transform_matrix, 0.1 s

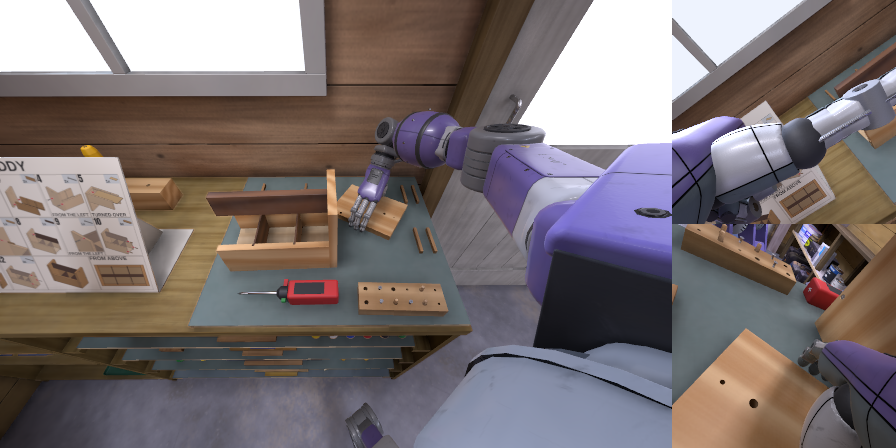R 456 -410 17, 1 -1 -100, -40 92 -1, 96, tips 14 -37 106, 21 130 107, 4 130 108, -12 130 105. L 443 241 335, 0 0 -100, -82 58 0, 5, tips 123 -19 42, 24 -45 57, 2 -33 62, -10 -38 59. Base. Head -36 49. Camera 145 -46 501, 53 -39 -75, -59 -81 0
right matrix: -0.918 -0.397 0.006 0.456 -0.397 0.918 -0.006 -0.410 -0.003 -0.008 -1.000 0.017; gripper: 0.096; thumb: 0.014 -0.037 0.106; index: 0.021 0.130 0.107; middle: 0.004 0.130 0.108; ring: -0.012 0.130 0.105
left matrix: -0.577 -0.817 0.003 0.443 -0.817 0.577 0.000 0.241 -0.001 -0.002 -1.000 0.335; gripper: 0.005; thumb: 0.123 -0.019 0.042; index: 0.024 -0.045 0.057; middle: 0.002 -0.033 0.062; ring: -0.010 -0.038 0.059
base: 0.000 0.000 0.000
head: -0.635 0.855

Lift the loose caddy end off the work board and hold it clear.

right matrix: -0.919 -0.395 0.005 0.456 -0.395 0.919 -0.003 -0.410 -0.003 -0.005 -1.000 0.022; thumb: 0.016 -0.036 0.106; ring: -0.012 0.131 0.105
left matrix: -0.577 -0.817 0.002 0.443 -0.817 0.577 0.000 0.241 -0.001 -0.002 -1.000 0.334; thumb: 0.123 -0.018 0.042; middle: 0.002 -0.033 0.063; ring: -0.010 -0.037 0.059
